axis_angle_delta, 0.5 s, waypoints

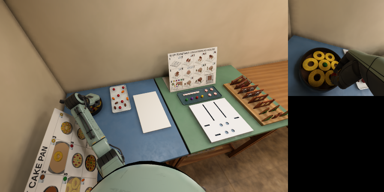R 619 399 48, 2 12 -99, 98 -19 0, 3, tips 19 41 149, 21 72 150, 9 54 76, -13 51 67. Base. Camera 108 6 766, 67 5 -74, 7 -100 0

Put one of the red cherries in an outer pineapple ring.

position: 0.0 0.1 -1.1; rotation: -0.01 0.45 0.90 0.7; gripper: 0.0; thumb: 0.2 0.9 -0.2; index: 0.2 -1.0 -0.3; middle: 0.0 0.0 0.0; ring: 0.0 0.0 0.0
base: 0.0 0.0 0.0
